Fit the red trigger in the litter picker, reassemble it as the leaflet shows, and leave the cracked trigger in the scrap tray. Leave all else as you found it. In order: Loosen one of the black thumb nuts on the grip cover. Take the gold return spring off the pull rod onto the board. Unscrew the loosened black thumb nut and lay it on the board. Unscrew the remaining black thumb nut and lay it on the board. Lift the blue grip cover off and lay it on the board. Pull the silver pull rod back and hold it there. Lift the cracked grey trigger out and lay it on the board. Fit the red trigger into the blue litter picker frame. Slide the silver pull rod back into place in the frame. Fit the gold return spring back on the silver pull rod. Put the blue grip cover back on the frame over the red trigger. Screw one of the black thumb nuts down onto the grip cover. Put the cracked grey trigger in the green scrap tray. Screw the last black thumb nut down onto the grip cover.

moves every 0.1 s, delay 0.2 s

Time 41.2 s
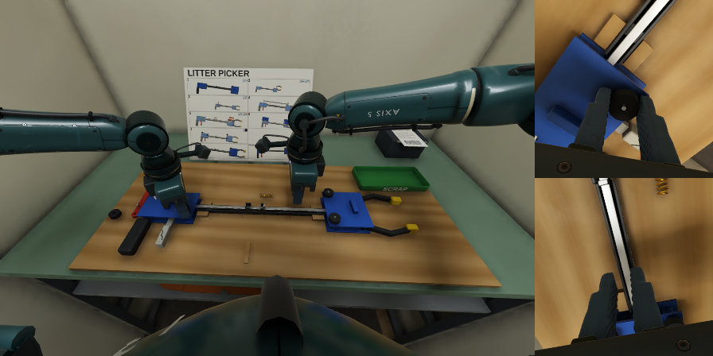C542 R515591332500600500503500600014e582517303 L445597327500600502551502414026e384522287 E502543

L500500500499442499500
L500500500499443499500e501496500
L500500500499443499500
L500500500499442499500
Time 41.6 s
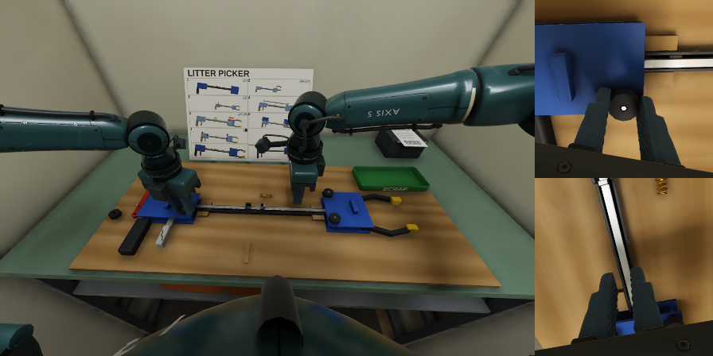C542 R515591332500600500503500600014e581517303 L445597327499600502600501491026e384520288 E502543

L500500500499442499500e500497499
L500500500500442499500
L500500500500443500500
L500500500500442500500e502495500
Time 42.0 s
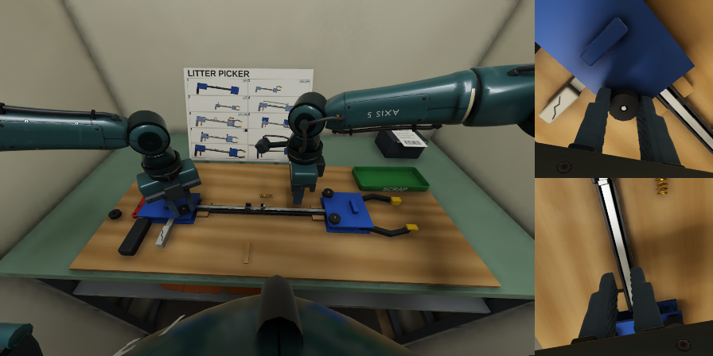C542 R515591332500600500503500600014e581517303 L445597327500600501573500568026e385519288 E502543

L500500500500446500500
L500500500500465500500
hold
L500500500500498500500
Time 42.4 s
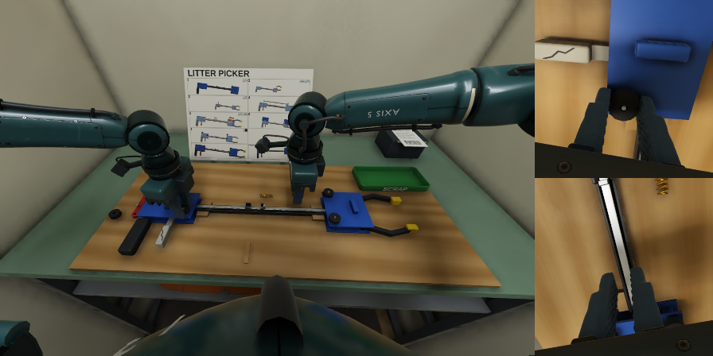C542 R515591332500600500503500600014e581517303 L445596327500600501503499600026e385518287 E502543

hold
L500500500500500500511
hold
hold
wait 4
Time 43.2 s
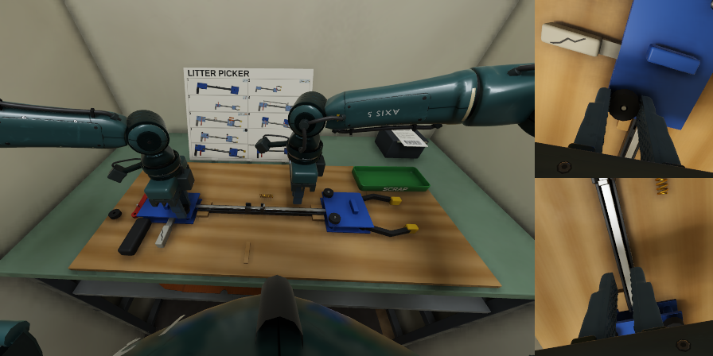C542 R515591332500600500503500600014e582517303 L445596327500600501498499600026e385518287 E502543

hold
L500500500500504500500
L500500500500524500500
L500500500500546500500
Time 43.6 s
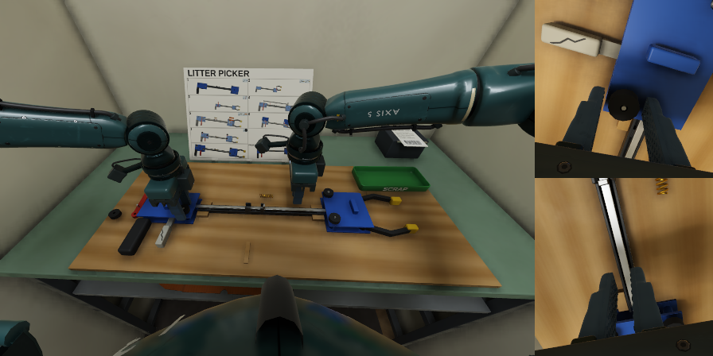C542 R515591332500600500503500600014e582517303 L445596327500600501499499600037e385518287 E502543

L500500500500557500500e499502500
L500500500500559500500
L500500500501560500500
L500501500500560500500e499502500
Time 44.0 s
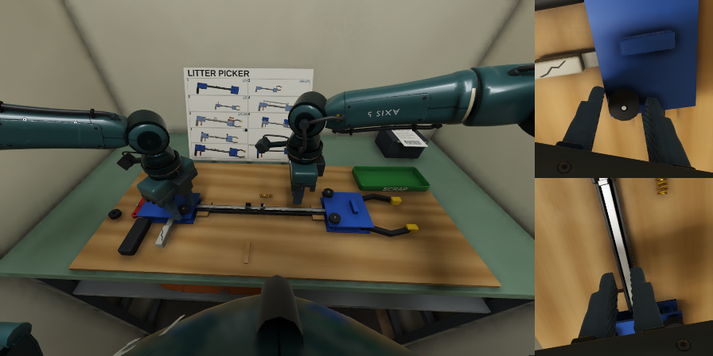C542 R515591332500600500503500600014e582517303 L445597327500600501551499586037e385519287 E502543

L500500500500559500500
L500500500500560500500
L500500499500559500500e498502499
L500500500500560500500
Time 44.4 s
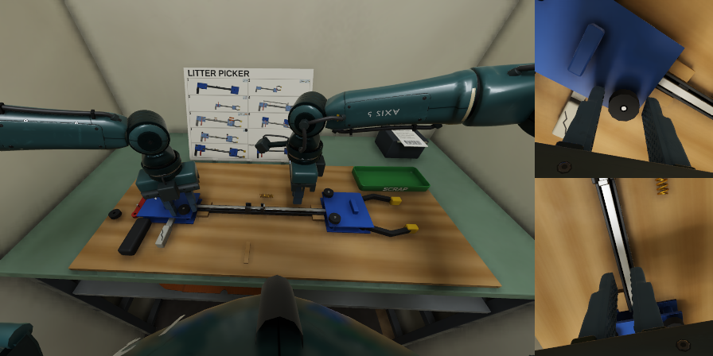C542 R515591332500600500503500600014e581517303 L445596327500600501600500506037e384521287 E502543

L500500500500560500500e501501501
L499500500500559500500
L500500500500559499500
L500500500500560499500e500501500
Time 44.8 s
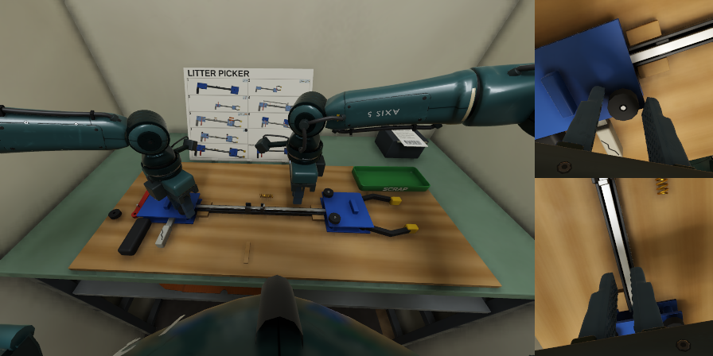C542 R515591332500600500503500600014e581517303 L445597327500600501576501435037e384522288 E502543

L500500500501559500500
L500499500501560500500
L500500500500560500500e499503500
L500500501500560500500
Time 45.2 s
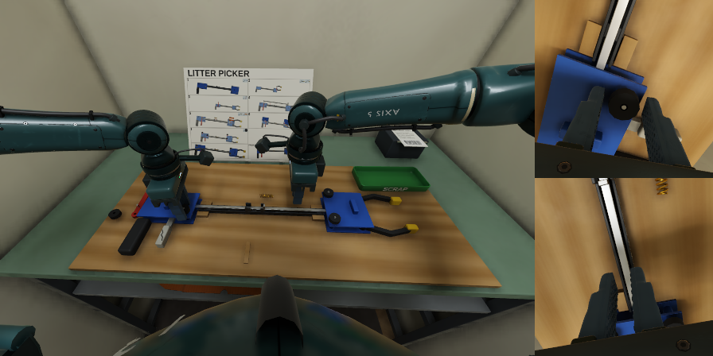C542 R515591332500600500503500600014e581517303 L445596327500600501500501400037e383522287 E502543

L500500500501559500500e500500500
L500500500501559500500
L500500500500559500500
L500501500500556500463e500502500
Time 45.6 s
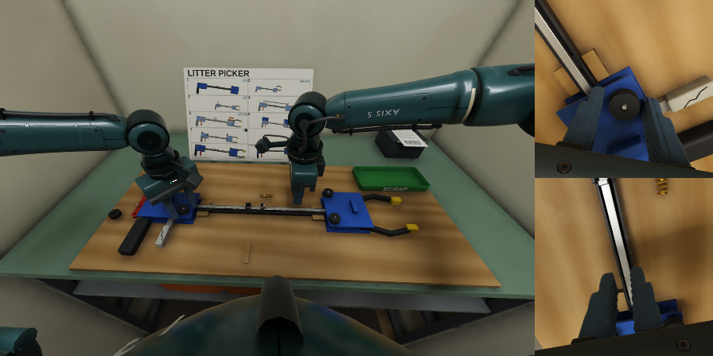C542 R515591332500600500503500600014e581517303 L445597327500600501423501436037e383524287 E502543

L500500500500536500500
L500499500500514500500
L500499500
L500499500500496500500
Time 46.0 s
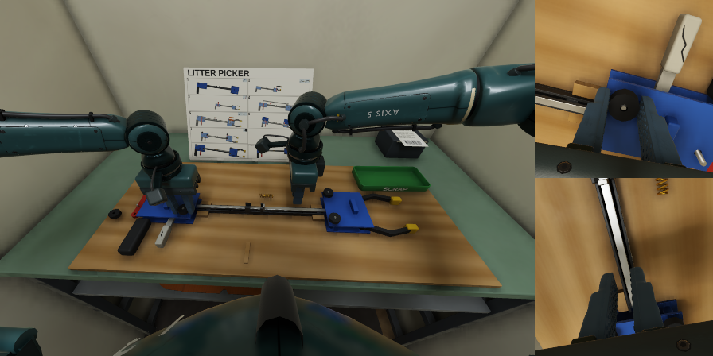C542 R515591332500600500503500600014e582517303 L445596327500600501400500505026e383524287 E502543

L500499500500476500500
L500499500500454500500e501496500
L500499500500442500500
L500499500500440500500
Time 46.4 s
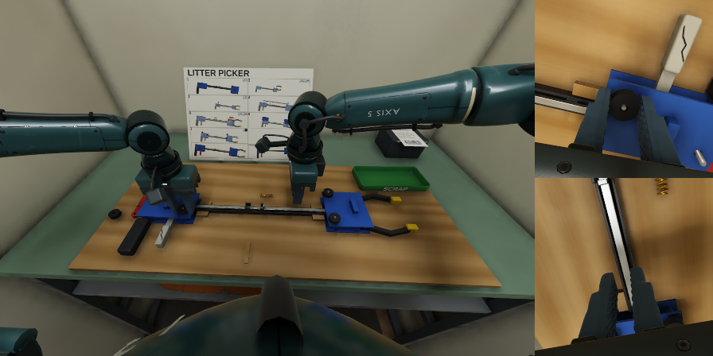C542 R515591332500600500503500600014e582517303 L445597327500600501400500492026e383524287 E502543

L500499500500440500500
L501499500500441500500e501495500
L501499500500441500500
L500499500499441500500
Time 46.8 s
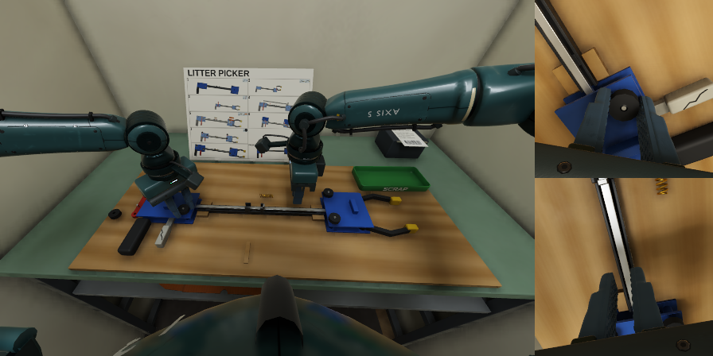C542 R515591332500600500503500600014e582517303 L445597327500600501450501414026e383523287 E502543

L500499500499440500500e500498500
L500499500500440500500
L500499499500440500500e500496499
L500499499499440500500
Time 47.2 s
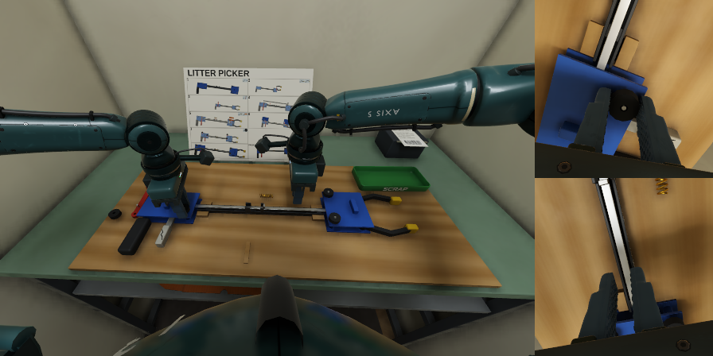C542 R515591332500600500503500600014e582517303 L445597327500600501523501403026e384522287 E502543

L500499500499440500500e501496500
L500499500500440500500
L500499500500440500500
L500499500499440499500e502495500
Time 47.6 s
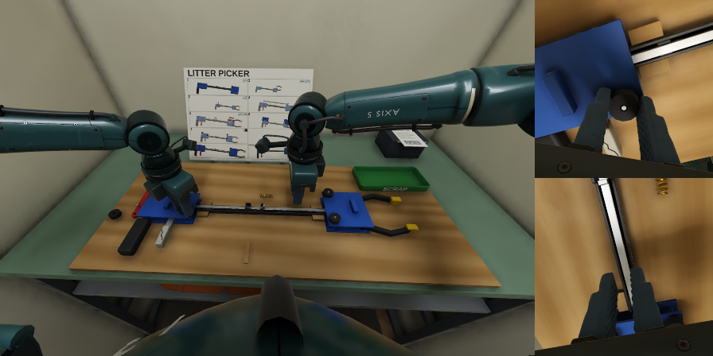C542 R515591332500600500503500600014e582517303 L445596327499600501594501465026e384521287 E502543

L500499500499440499500
L501499500500440500500
L501499500500441500500
L500499500500441500500e502495500
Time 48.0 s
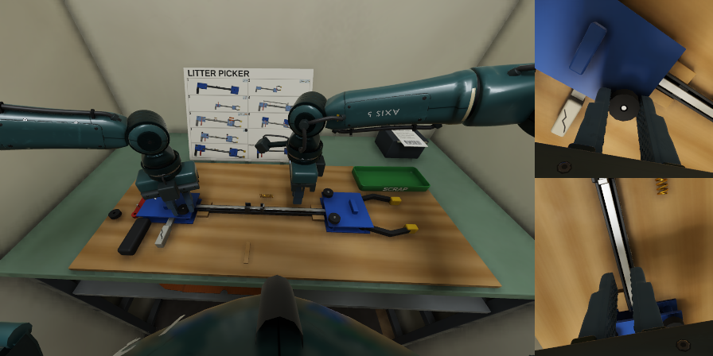C542 R515591332500600500503500600014e581517303 L445597327500600501592500539026e384519287 E502543

L500499500500441500500
L500499500500444500500
L500499500500465500500
L500499500500486500500
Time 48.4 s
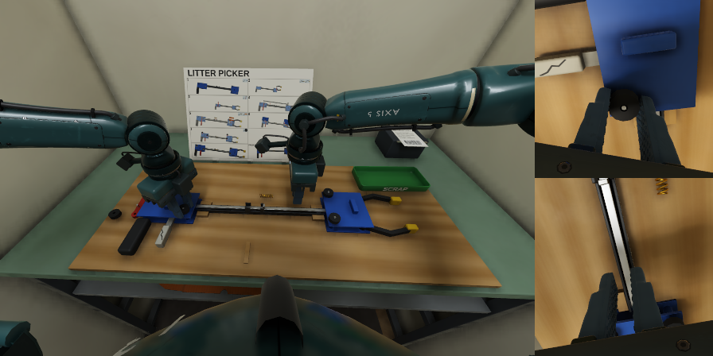C542 R515591332500600500503500600014e581517303 L445596327500600501530499595026e385518287 E502543

hold
hold
hold
hold
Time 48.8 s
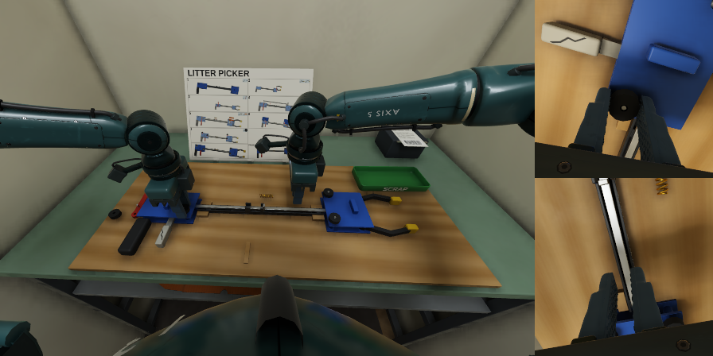C542 R515591332500600500503500600014e582517303 L445596327500600501498499600026e385518287 E502543

L500499499
L500498499
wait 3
L500499500500500500511
hold
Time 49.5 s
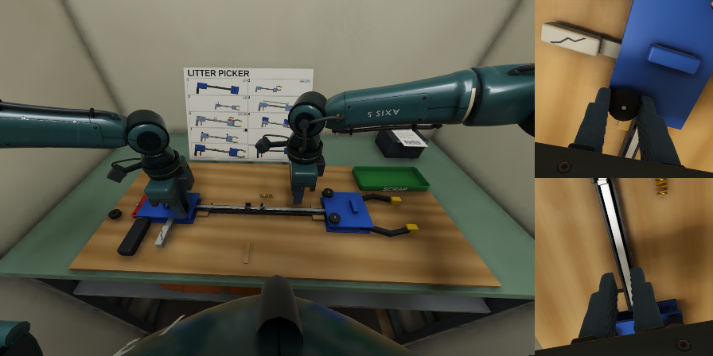C542 R515591332500600500503500600014e582517303 L445596327500600501498499600026e385518287 E502543

hold
hold
L500500500500513500500
L500500500500536500500e500500500
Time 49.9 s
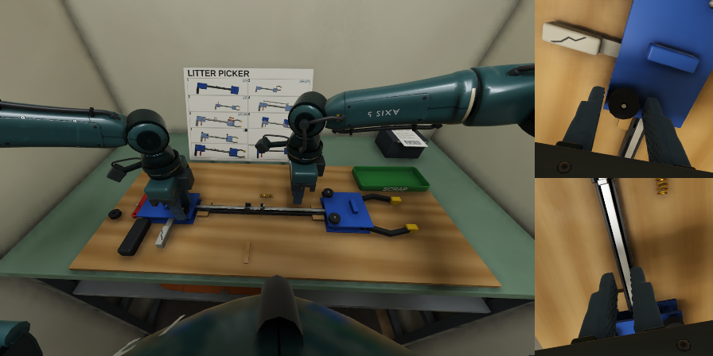C542 R515591332500600500503500600014e581517303 L445596327500600501498499600037e385518287 E502543

L500500500500553500500
L500500500500559500500
L500501500500560500500e499503500
L500501500500560499500
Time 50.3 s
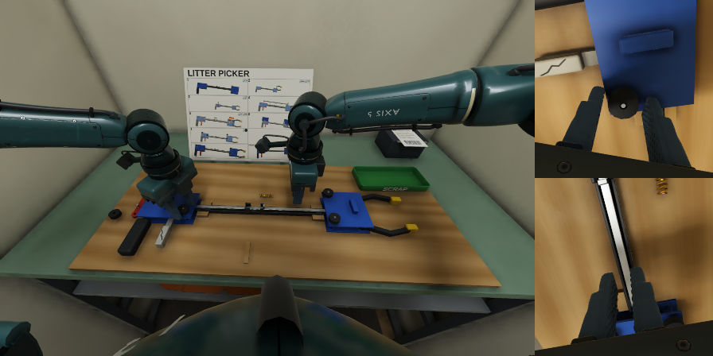C542 R515591332500600500503500600014e581517303 L445596327500600501560499580037e384519287 E502543

L500500500500560500500
L500500500500559500500e499502500
L500500500500559500500
L500500500500560500500e500501500
